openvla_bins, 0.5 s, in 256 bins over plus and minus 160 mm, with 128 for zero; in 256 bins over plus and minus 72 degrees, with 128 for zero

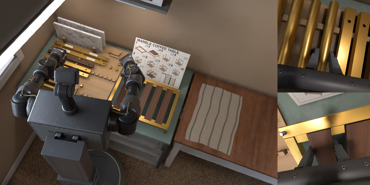R -79 -82 2098, -6 49 87, 94 33 -12, 50. L -647 -172 2132, -45 30 84, 35 -81 47, 25. Base. Camera 1849, 5 -49 -87

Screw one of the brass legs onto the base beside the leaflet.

125 110 89 133 122 118 140 168 118 75 124 138 122 1 128 128 128
